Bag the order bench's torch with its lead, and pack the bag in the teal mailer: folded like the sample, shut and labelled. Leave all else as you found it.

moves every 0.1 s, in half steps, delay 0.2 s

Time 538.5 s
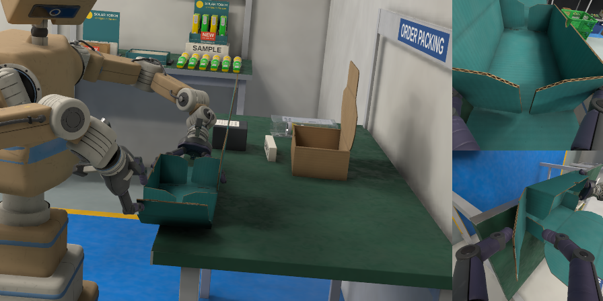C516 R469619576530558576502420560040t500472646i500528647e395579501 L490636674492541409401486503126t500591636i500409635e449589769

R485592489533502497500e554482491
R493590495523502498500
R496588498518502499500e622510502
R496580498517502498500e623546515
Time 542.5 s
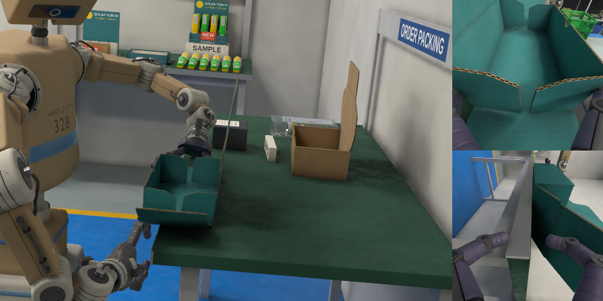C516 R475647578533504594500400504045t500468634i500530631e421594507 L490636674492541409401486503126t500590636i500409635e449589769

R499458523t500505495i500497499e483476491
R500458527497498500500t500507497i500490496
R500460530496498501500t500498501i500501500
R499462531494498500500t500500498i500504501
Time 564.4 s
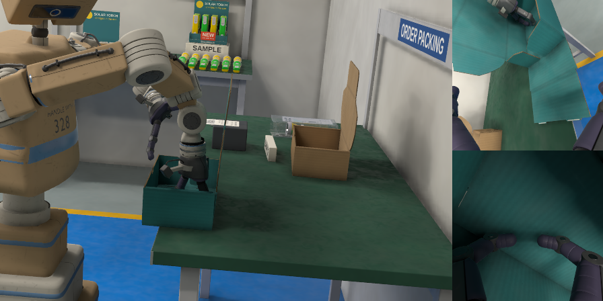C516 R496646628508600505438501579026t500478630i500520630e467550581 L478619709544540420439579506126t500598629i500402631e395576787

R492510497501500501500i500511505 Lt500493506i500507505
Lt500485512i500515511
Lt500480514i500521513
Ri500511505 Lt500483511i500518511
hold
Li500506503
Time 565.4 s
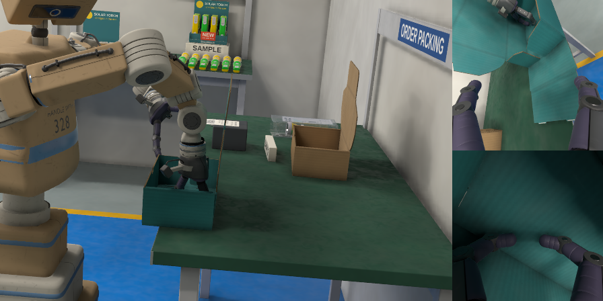C516 R496646628508600506438500579028t500478630i500522630e468550580 L478619709544540420439579506126t500574646i500426646e395576787

L476532500501508480500i500511500
L466546501501510477500t500493499i500511499
L462550503501512475500t500494500i500511500
L460552504501514472500t500494500i500511500
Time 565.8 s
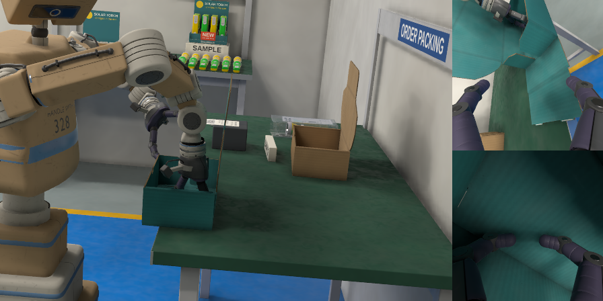C516 R496646628508600506438500579029t500477630i500522630e468550580 L474625710545536418448585508107t500562646i500438647e394576787

L460552501501514472500t500494500i500512500
Rt500496504 L460552501501512472500t500493500i500512496
L460550501503512473500t500493500i500512492
L460550501503512473500t500492500i500513485
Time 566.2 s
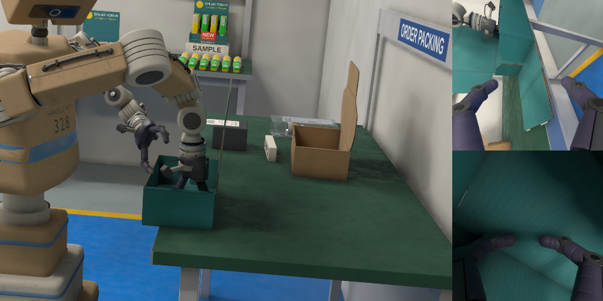C516 R496646628508600506438500579029t500477630i500522630e468550580 L466637710543527414467594513086t500555646i500452647e395576787

L462550500500514473500t500492498i500511487
L466552499498514474500t500492495i500504493
L473554495497512479500t500492492i500502497e556548490
Rt500496503 L486554491494510484500t500490488i500501499e550566484
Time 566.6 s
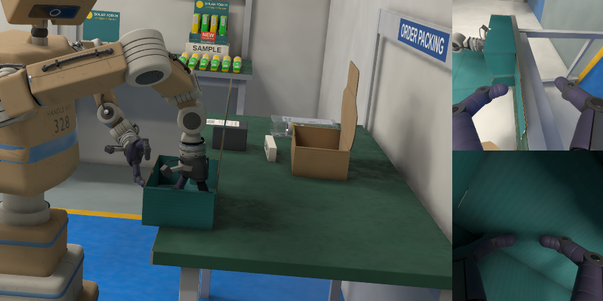C516 R496646628508600506438500579029t500477630i500523630e468550580 L458648711539519410488598515059t500545645i500468632e403580787

L499556487491508490500t500490492
L513552485489508494500t500493500i500507497
L521548484487508498500t500501500i500501500
Ri500509505 L525546483487506501500t500500495i500499500
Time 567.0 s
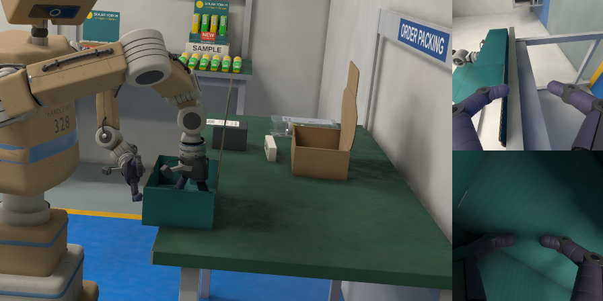C516 R496646628508600506438500579029t500477630i500523630e468550580 L456660709533510406500599510046t500533634i500469631e415594784

L532538484489504502500t500499494
L542526486493502501500t500498499i500504499
L549510491496500501500t500501501i500499500
L554498494t500501500i500501500
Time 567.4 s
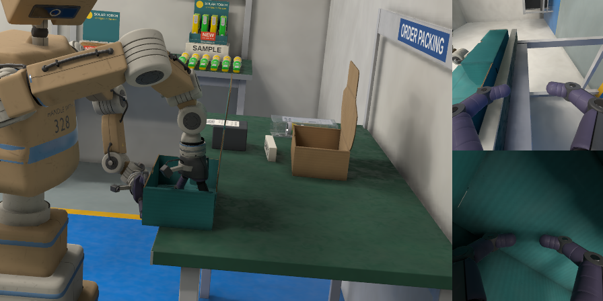C516 R496646628508600506438500579029t500477630i500523630e468550580 L462669706528500404500600501045t500532631i500470630e421611775

L554490497t500500498i500497501
L551484497501500499500t500499498
L540470499
L518450502
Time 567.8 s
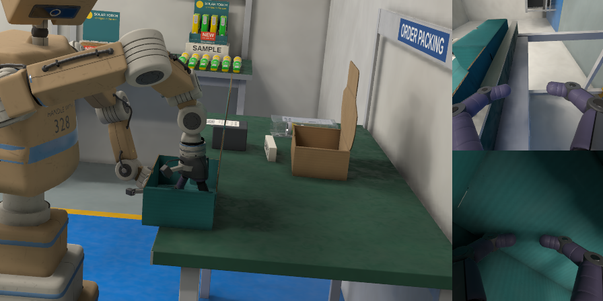C516 R496646628508600506438500579029t500477630i500523630e468550580 L474669705528499404500600499044t500532631i500471630e424617770

L504434504
Ri500508505 L498430504
L500424500503500500500
L500420492506500500500e494422532
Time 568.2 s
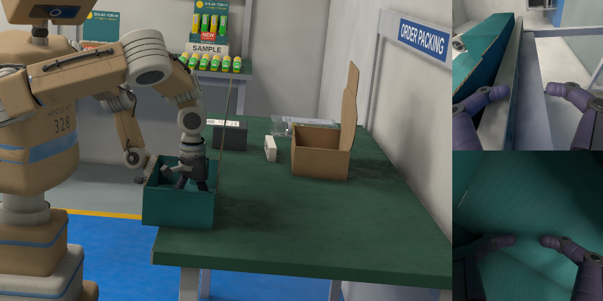C516 R496646628508600506438500579029t500477630i500523630e468550580 L478658706528499404500600500045t500531630i500470631e427609774

L499416482508500500500
L498418472510500499500
L496424463510502499500
Rt500497503 L496434455507504499500
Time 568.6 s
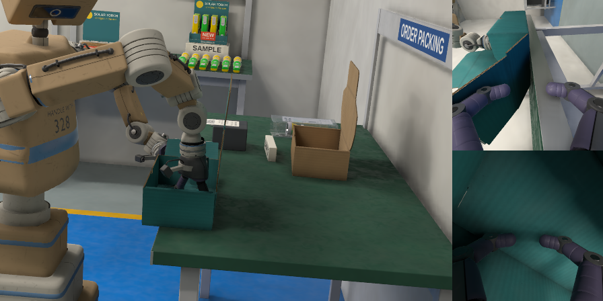C516 R496646628507600506438500579029t500477630i500522630e467550580 L479642703529504404500600504044t500531630i500470631e424592782

L498442450507504499500
L498450448508506500500
L497458446511508500500
Rt500497502 L497468446514510501500i500498500
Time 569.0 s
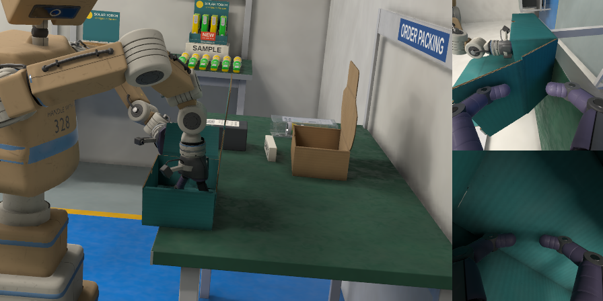C516 R496646628508600506438500579029t500477630i500522630e468550580 L478629694527510404501599510044t500531630i500470631e419584785

L498476453514508501500
L497482462513506502500
L498488474507504502500
hold
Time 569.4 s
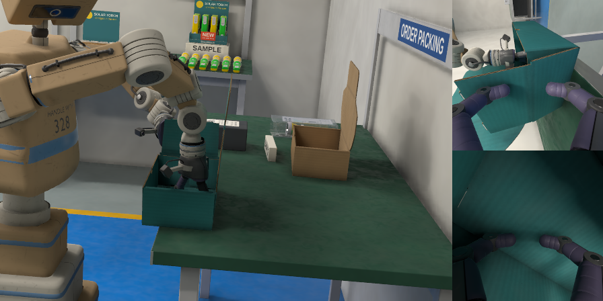C516 R496646628507600506438500579029t500477630i500522630e468550580 L478623683521519404501598520045t500531630i500470630e423582784

hold
Rt500498502
hold
L503498494506502500500
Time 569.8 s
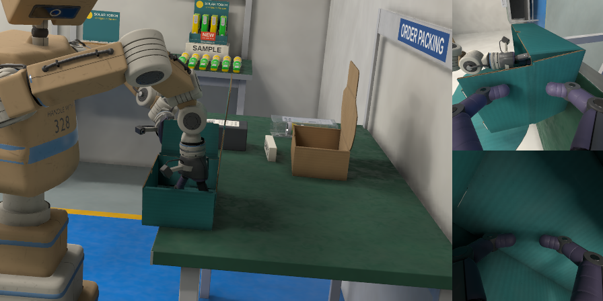C516 R496646628507600506438500579029t500477630i500522630e468550580 L478622681520521404501598521045t500531630i500469630e425582783

L513498488511504500500
L524498478517506501500
L531498472524510502500i500500501
Rt500499501 L531500469531510504500e565470470
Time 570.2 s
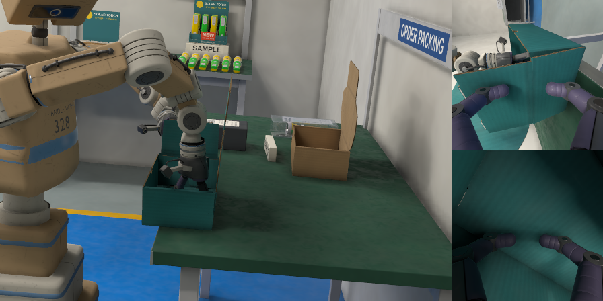C516 R496646628507600506438500579029t500477630i500522630e468550580 L480623680518526405501596527045t500531630i500469630e427581783

L528500469537510504500e571456462
Ri500508506 L521502473541508503500
L517504477545504502500
L511504482545502502500
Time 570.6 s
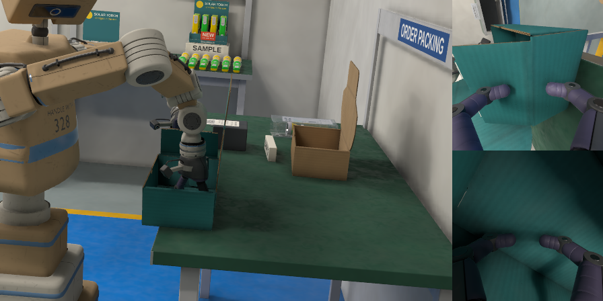C516 R496646628507600506438500579029t500477630i500522630e468550580 L486624674509548413501588548044t500531630i500470630e440575777

L508504485544500500500
L503506486545500499500i500498502
L499510487545500499500
Rt500500501 L499516490545500499500i500498502
